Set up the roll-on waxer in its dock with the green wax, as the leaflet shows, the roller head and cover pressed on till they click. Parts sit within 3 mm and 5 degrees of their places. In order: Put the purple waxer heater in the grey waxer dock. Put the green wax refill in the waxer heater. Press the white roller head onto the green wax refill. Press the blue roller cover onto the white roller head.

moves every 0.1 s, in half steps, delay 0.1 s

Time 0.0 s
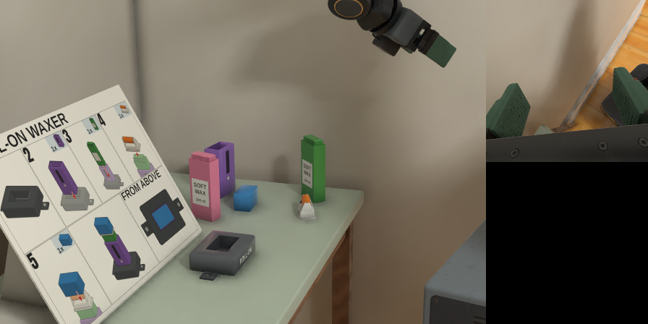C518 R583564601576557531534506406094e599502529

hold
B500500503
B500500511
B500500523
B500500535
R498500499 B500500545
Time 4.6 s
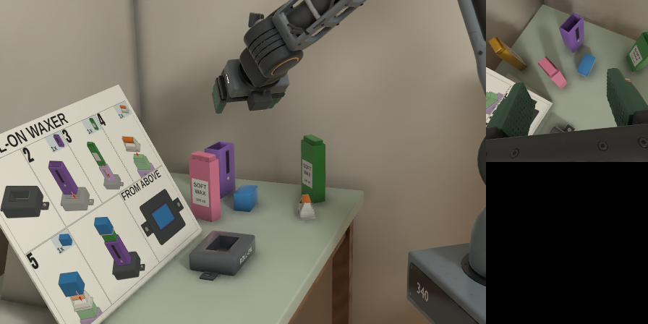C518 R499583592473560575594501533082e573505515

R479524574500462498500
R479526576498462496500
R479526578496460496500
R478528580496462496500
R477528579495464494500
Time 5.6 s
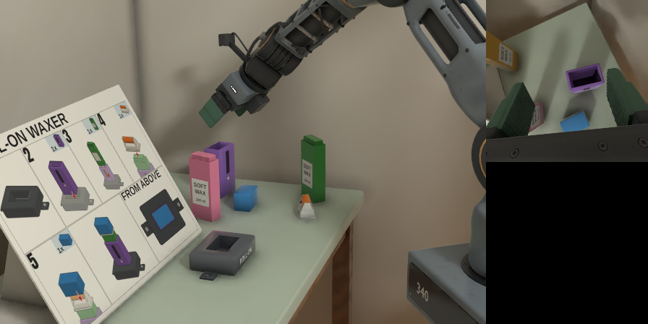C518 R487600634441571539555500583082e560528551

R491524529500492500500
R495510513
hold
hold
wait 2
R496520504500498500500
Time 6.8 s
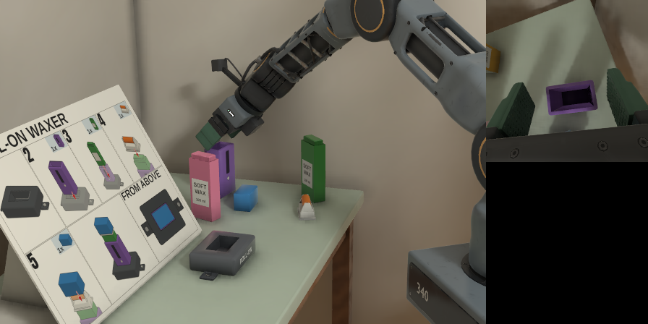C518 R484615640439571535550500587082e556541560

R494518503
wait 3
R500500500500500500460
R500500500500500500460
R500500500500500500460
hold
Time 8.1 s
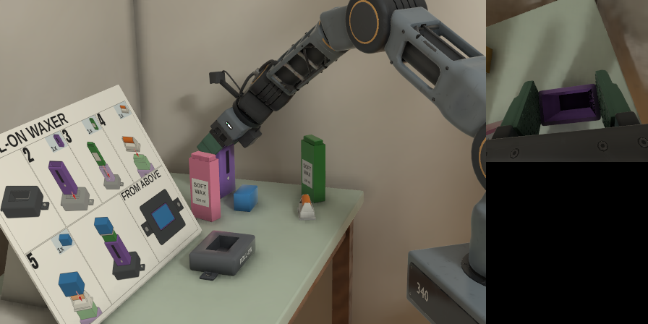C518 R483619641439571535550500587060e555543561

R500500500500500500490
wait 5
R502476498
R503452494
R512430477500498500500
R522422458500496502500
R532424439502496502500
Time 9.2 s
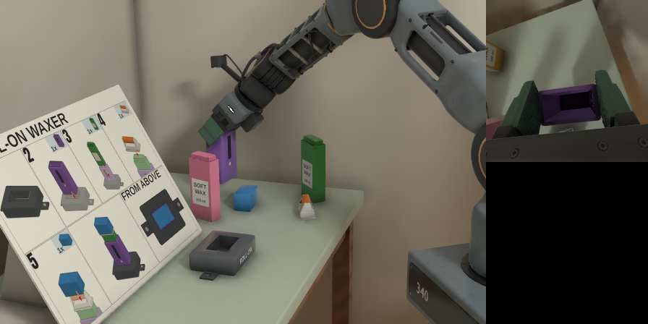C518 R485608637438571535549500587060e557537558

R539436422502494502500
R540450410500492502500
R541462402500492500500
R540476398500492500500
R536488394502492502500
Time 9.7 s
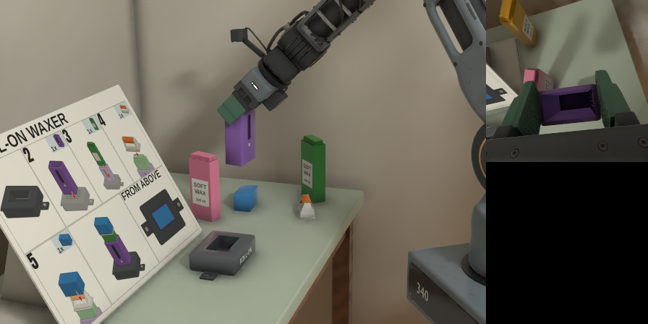C518 R495593615435569533545499590060e568516541

R532502390502494502500
R528512389500494500500
R520522390500492498500
R510532393500492498500
R500540394498492498500
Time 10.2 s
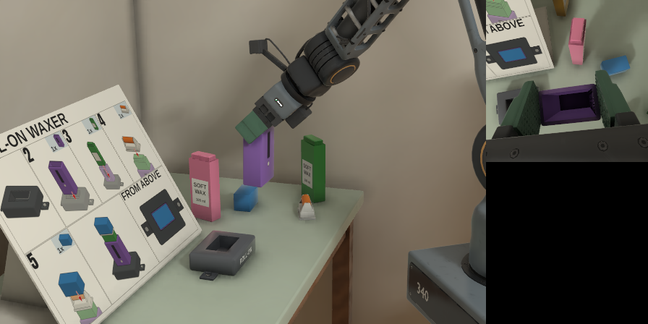C518 R503596584433568529539498592060e577505522

R494544396496494496500
R491542406496494496500
R490534419498494496500
R492522434498496498500
R493512448
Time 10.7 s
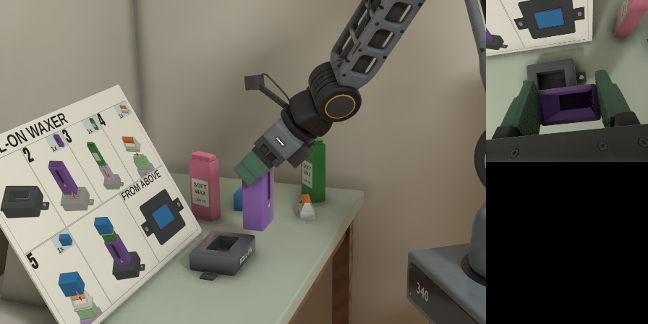C518 R502605563434571525534499594060e577504517

R497506470
R499502490500498500500
hold
hold
R484488504499502510500
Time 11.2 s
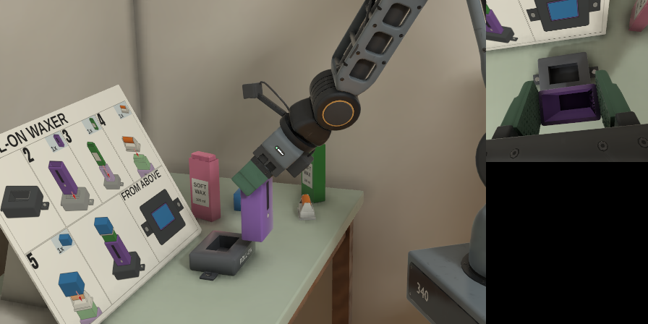C518 R501606557434571524533500594060e577504515

R466478505498502520500
R458484506495500527500
R460498506495500529500
R470512505496500524500
R484520504498500518500
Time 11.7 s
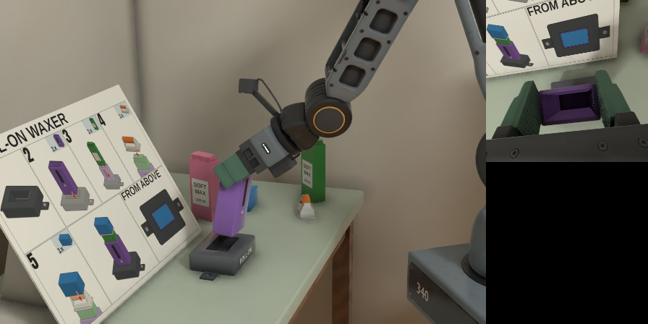C518 R492605559420556522533511594060e570506520

R494520501499500510500
R498518500
R500514500
R502510500
R508506503
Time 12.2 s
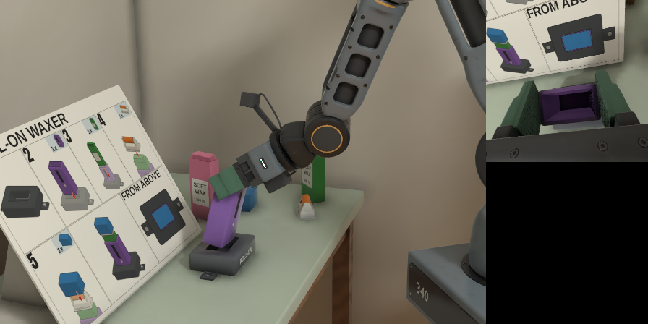C518 R491609559418552522533513594060e566509523

R513502505
R515500507
R513500505
R504502504501502494500
R496504502504502484500
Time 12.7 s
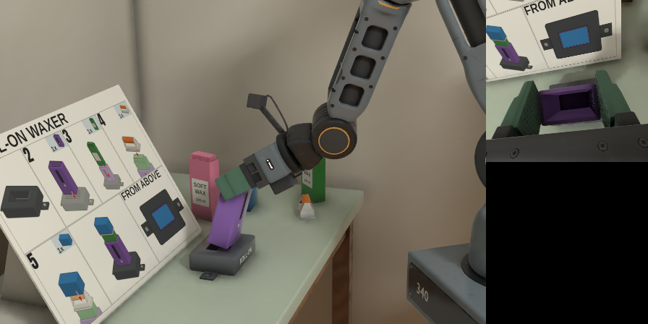C518 R493609560417552521532514594060e567509524

R488508501506502475500
R484510500506500473500
R484512500506500475500
R484512498506500479500
R484510498506500483500
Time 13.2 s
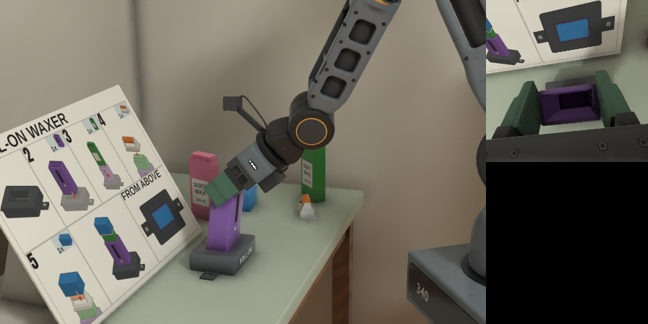C518 R489612559429567523535504594060e565509521

R484508498505500487500
R488504499501500492500
hold
hold
hold
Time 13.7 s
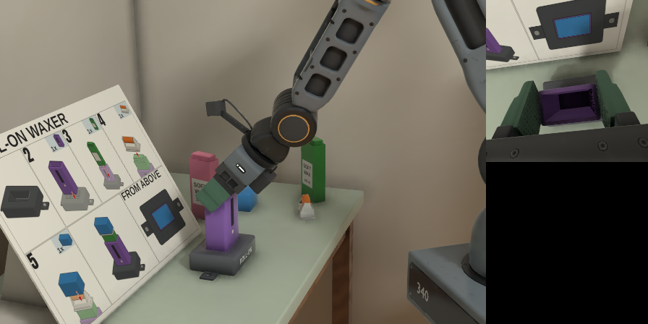C518 R487613558435572524535500594060e563509521

R498510500
R498520500
R498518502
hold
hold
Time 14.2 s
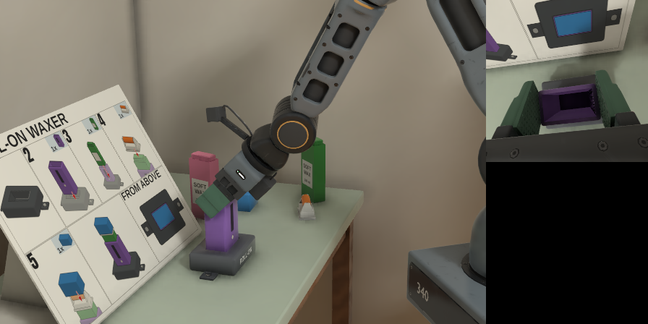C518 R487616558434571525535500594060e561510522

R498502500
R498500500500500502522
hold
hold
hold
hold
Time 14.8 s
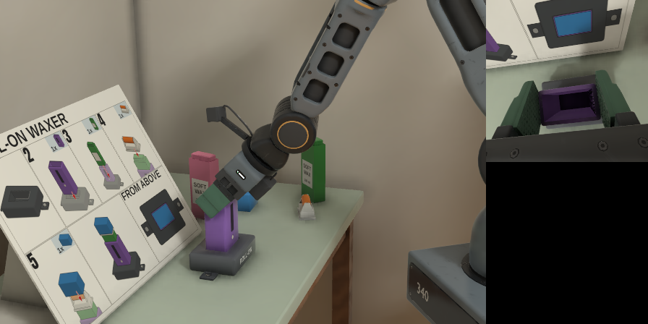C518 R486616558434571525535500594066e561510522

R500498500
hold
hold
hold
hold
R508476497
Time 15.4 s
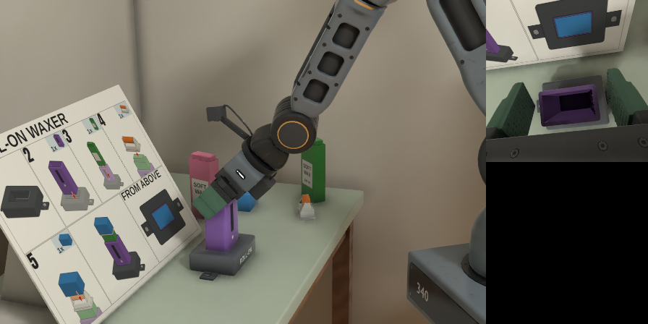C518 R486615558434571525535500594082e561510522

R516452498
R525440510500506498500
R531444525498514498490
R530456541496524496500
R531470547491530493500
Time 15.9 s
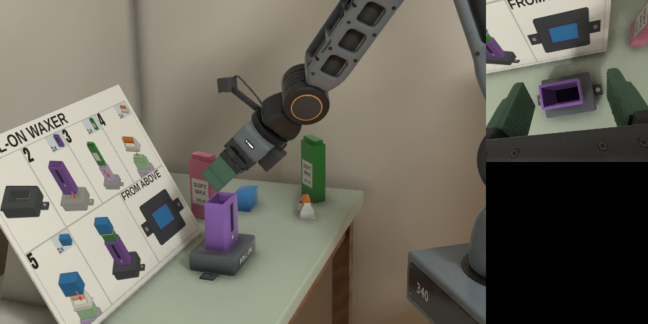C518 R492603562436571528541501591082e571505517

R525482550491536493500
R523486548493536493500
R522490544495536492500
R522492542497536492500
R520492540499538494500
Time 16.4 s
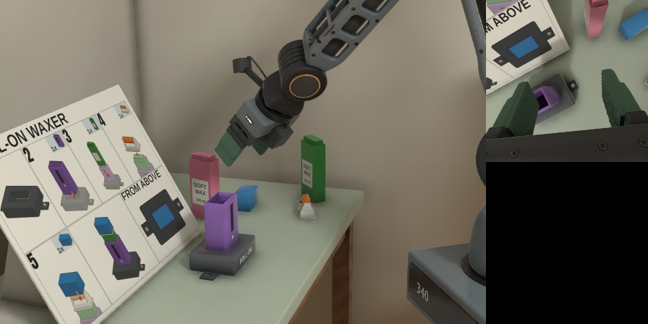C518 R498599574452577542568502573072e575504516

R518492538501538494500
R518494536502538496500
R517496535504538496500
R517496535506538497500
R515496533506536497500
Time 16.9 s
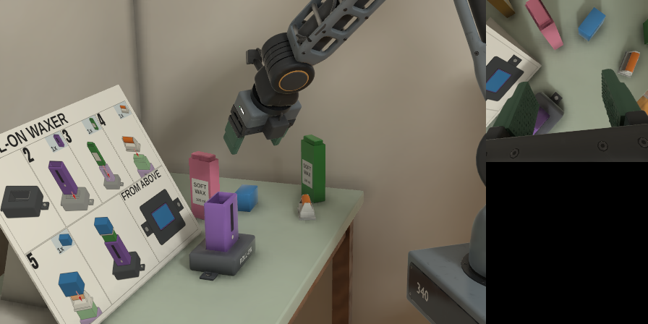C518 R504598585475578558591497542072e571506518

R517498533506536497500
R517498533506536499500
R517498531506536499500
R517496531506538499500
R517498531508538499500
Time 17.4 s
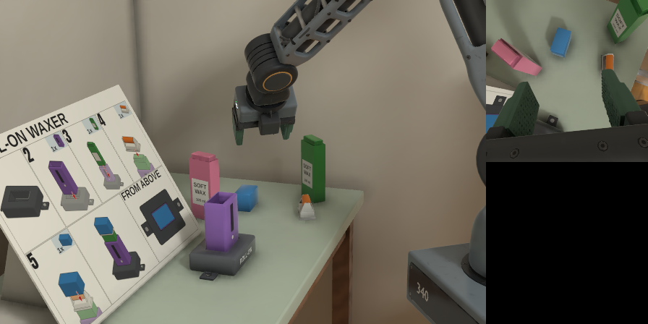C518 R508597594498575566599495510072e566508522

R517498533508536499500
R517498533508536499500
R517500531508536501500
R517500531508536501500
R517500533506536499500
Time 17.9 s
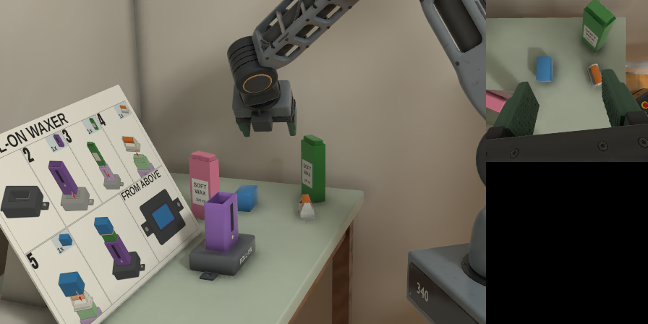C518 R513597602520570569597495476072e559513527

R517500533506538499500
R517500531506536499500
R517500531506536499500
R519500532506536499500
R519502534504538500500
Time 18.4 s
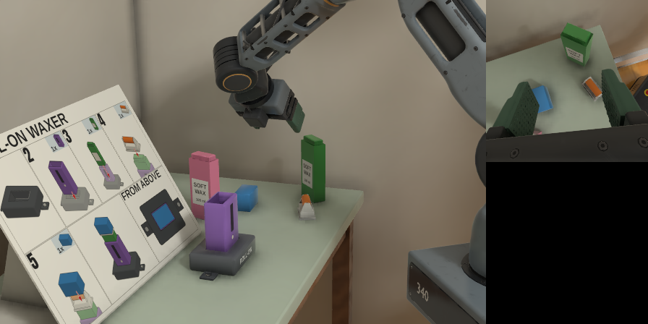C518 R517597610541566562585497447072e554518533

R519502534504538500500
R520504536504536500500
R520504538502536502500
R522506542502536502500
R524510542502536500500
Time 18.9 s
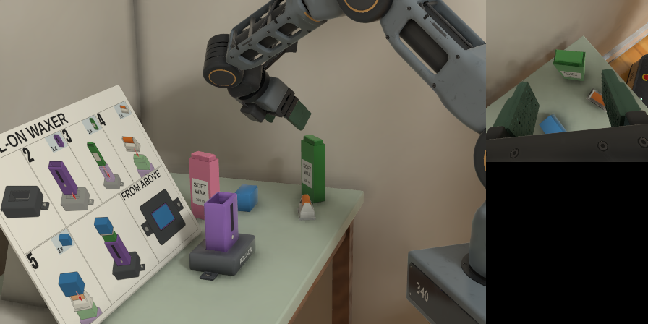C518 R522597619560565547562499422072e549528543

R524518538502532500500
R523520532502526500500
R514514519502516500500
hold
hold
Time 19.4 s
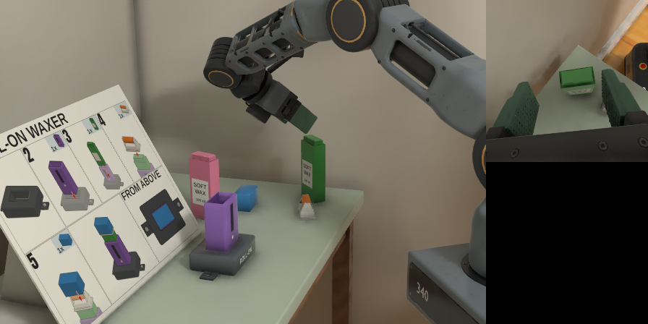C518 R527601627569564532542500409072e547540553

hold
hold
hold
R508514497
R518530494
R522540494
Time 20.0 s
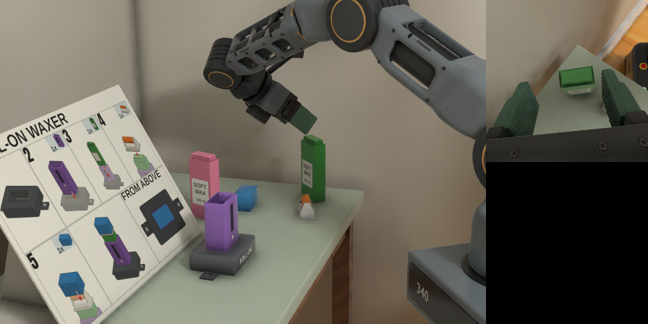C518 R527602627569564533542500409072e547540553

R520542498
R516538502
R512528503498502500500
R506514501
R500504502500500500500
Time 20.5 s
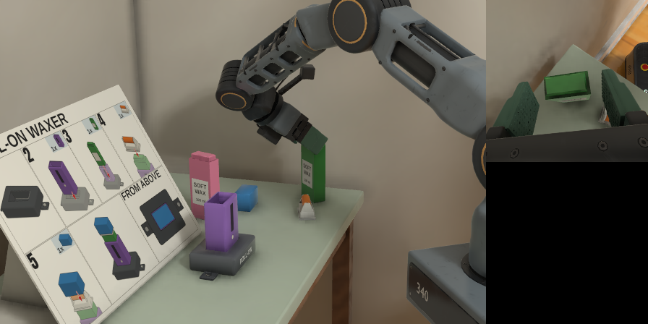C518 R532612627569564532542500409072e548541554

hold
hold
R500500498500500500460
R500500498500500500460
R500500500500500500460
hold
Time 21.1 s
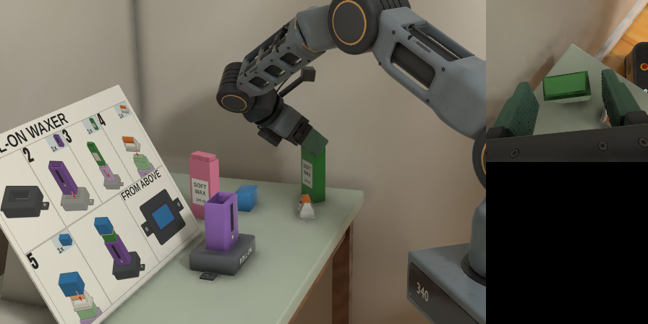C518 R532613627570564532542500409072e548542554

R500500500500500500460
R500500500500500500460
R500500500500500500490
R500500500500500500490
R500500500500500500490
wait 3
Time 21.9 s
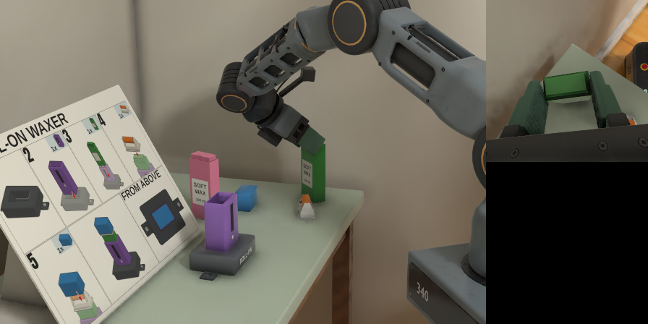C518 R532613627570564532542500409049e548542554

hold
R498476496500496500500
R495452492500490500500
R489436487500480500500
R484436481500470500500
R480442480500464500500
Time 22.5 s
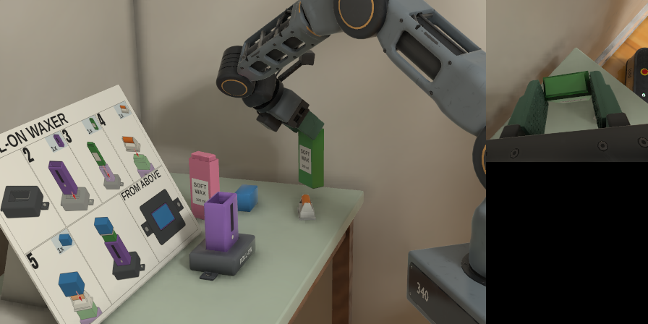C518 R530603625566565539552500414049e550535551

R478448478500462500500
R478454478500462500500
R478458478500462500500
R480462476500464500500
R478464476500464500500
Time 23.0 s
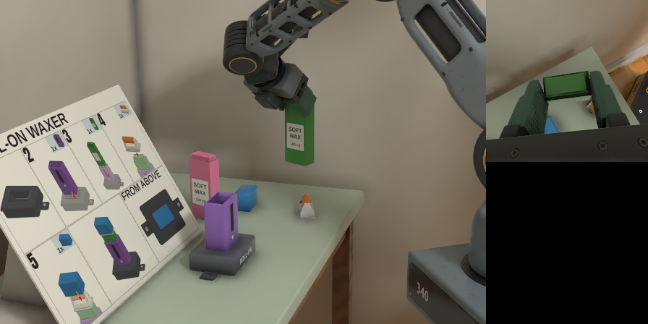C518 R525590619548565559578500437049e556521539

R478466476502462500500
R478468476502462500500
R478472476502462500500
R475474474502462500500
R475476472502464500500
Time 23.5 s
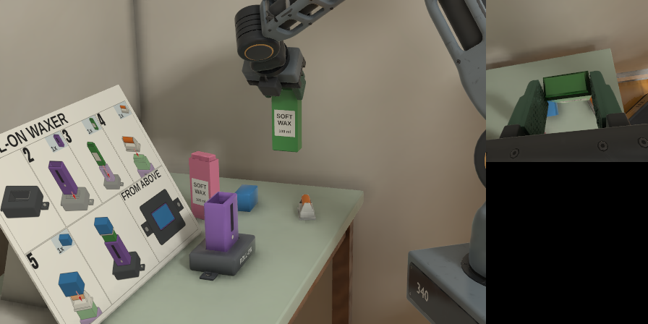C518 R519582613524564573595501468049e564511528

R475476472502464500500
R473480472502462500500
R473482470502462500500
R475484468502462500500
R473486468504462500500
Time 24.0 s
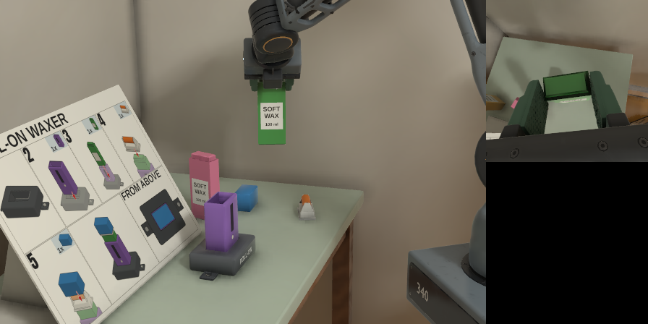C518 R512577605498563578600501502049e571506520

R473488466504464502500
R471490465502464502500
R472492464502462500500
R472494464504462500500
R470498463504462500500
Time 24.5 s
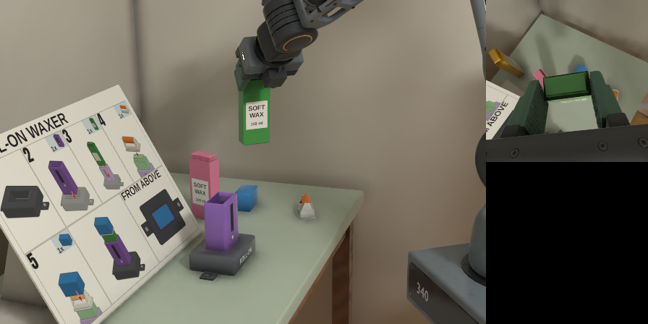C518 R504574595468560573592501540049e579503513

R470500461502462500500
R470502461500462500500
R472504460500462500500
R472508458500462500500
R470510457500462498500
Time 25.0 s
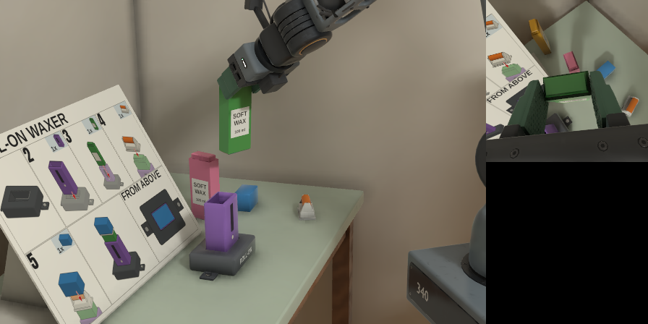C518 R497575585447560560575500566049e582502511

R468512455498462496500
R467514453498464496500
R467516449497464494500
R467516445495464494500
R467512449496468496500
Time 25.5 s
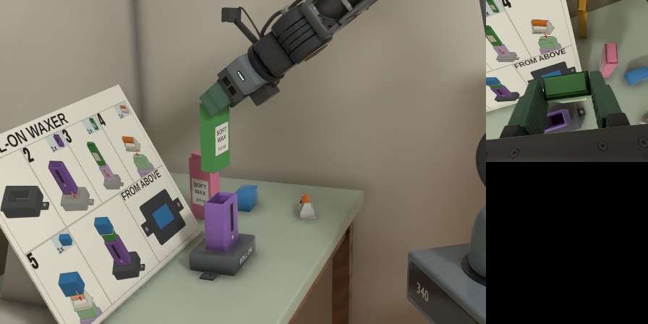C518 R488579572432563538548499588049e581502511

R472508458498476498500
R484502475500488498500
hold
hold
hold
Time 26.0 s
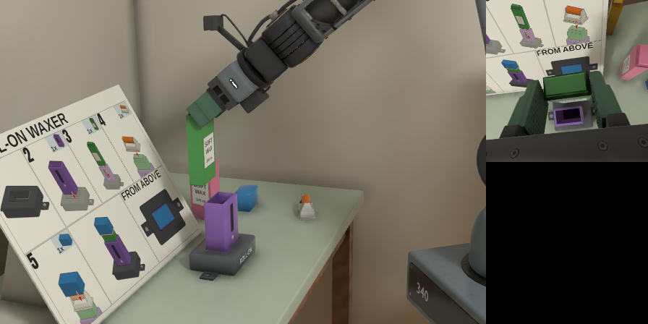C518 R483580565429565527535500594049e579503512

hold
R503492492496498500500
R511486485490498497500
R516490480485498491500
R518502478483498486500
R515518485482500484500
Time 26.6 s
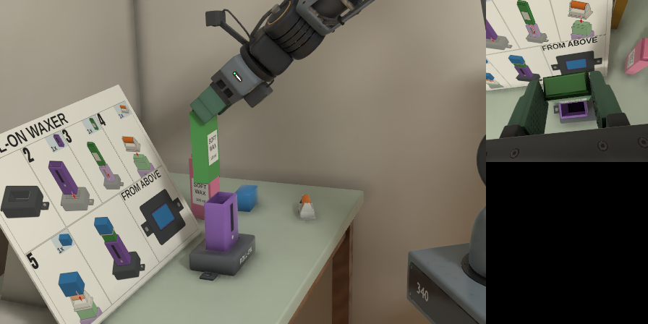C518 R485578562430568522534505594049e582502511

R509528491484502483500
R504526496489502491500
R500518498
R502512498500500500500
R500508500
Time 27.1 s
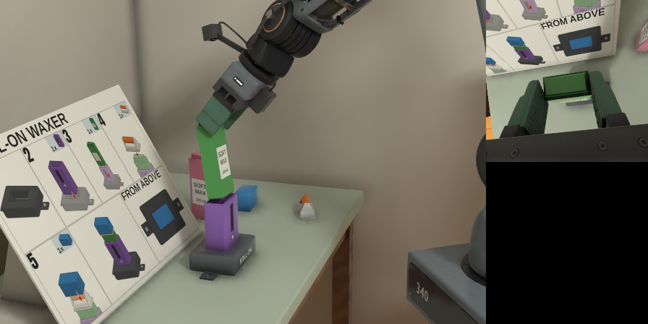C518 R487584560438577514536512593049e580503512

R497504506
R495502513
R495502515502500502500
R497500510504500504500
R502500498509500509500
